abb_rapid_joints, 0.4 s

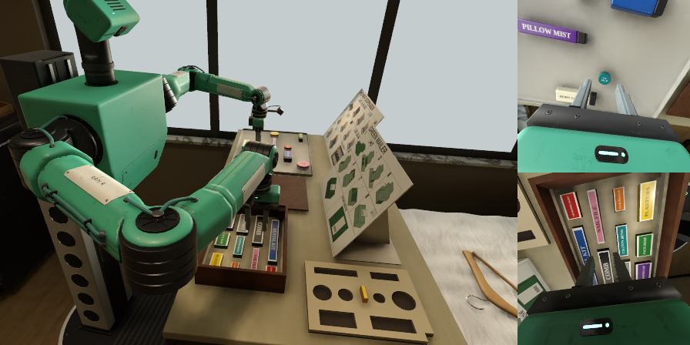R joints 91 32 -94 113 -91 87 -14, 500 -81 921, 1 0 -100, -99 -10 -1, 34. L joints 116 100 -121 118 -97 87 25, 386 548 886, 0 0 -100, 11 -99 0, 45. Torso joints 586. Base. Camera 608 -749 1469, -14 86 -49, 98 19 4
T_ROB_R: MoveAbsJ [90.9,31.9,-93.6,113.3,-91.0,86.9,-14.5], vmax, fine, tool0;
T_ROB_R: g_MoveTo 33.7;
T_ROB_L: MoveAbsJ [116.1,100.2,-120.7,117.6,-96.6,87.4,25.0], vmax, fine, tool0;
T_ROB_L: g_MoveTo 44.5;
Set_torso [586.1];
Set_base [0.0,0.0,0.0];

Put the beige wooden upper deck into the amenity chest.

T_ROB_R: MoveAbsJ [91.0,32.1,-93.5,113.3,-91.0,86.9,-14.6], vmax, fine, tool0;
T_ROB_L: MoveAbsJ [116.0,100.0,-120.7,117.9,-96.5,87.4,25.5], vmax, fine, tool0;
T_ROB_L: g_MoveTo 44.0;
